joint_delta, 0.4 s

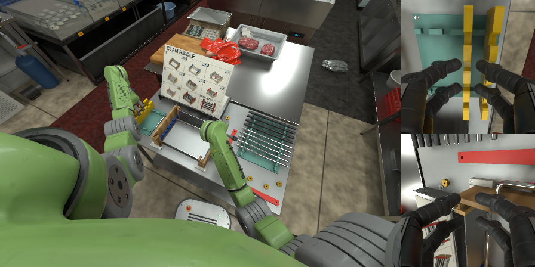R joints -39 -12 39 86 118 109 12, 512 2 132, 57 -13 -81, -79 20 -58, 18, tips 18 -16 146, 18 17 147, -18 17 147, -18 -16 146. L joints 34 35 22 42 139 121 1, 553 511 99, 0 0 -100, 24 97 0, 17, tips 18 17 146, 18 -17 147, -18 -17 147, -18 17 146. Torso joints 767. Base. Head 13 60. Camera 99 18 789, 49 11 -87, 23 -97 0

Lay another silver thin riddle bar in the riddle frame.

R639392509590599482394501t500501500i500500500m500500500r500499501 L500500499500501499501501t500500500i500500500m500500500r500500500 B500500500 E499499
